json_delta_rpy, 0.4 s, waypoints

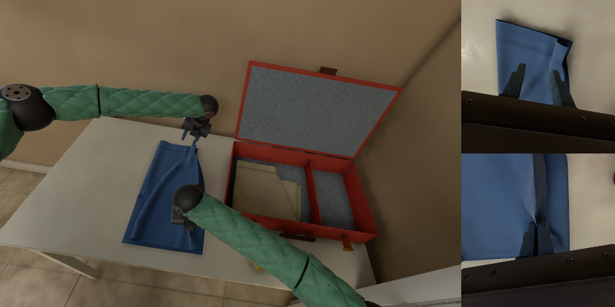R 614 -168 32, 1 0 -100, 32 -95 0, 3. L 938 -17 112, -7 34 -94, 18 -92 -35, 40. Base. Camera 357 -304 799, 64 10 -76, 30 -95 12

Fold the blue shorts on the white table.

{"right": {"position": {"x": 0.0, "y": -0.2, "z": 0.1}, "rotation": {"roll": 1.0, "pitch": 0.6, "yaw": -0.5}, "grip": 0.00}, "left": {"position": {"x": -18.2, "y": 4.5, "z": 1.3}, "rotation": {"roll": -1.4, "pitch": -0.1, "yaw": -0.5}, "grip": 0.42}}
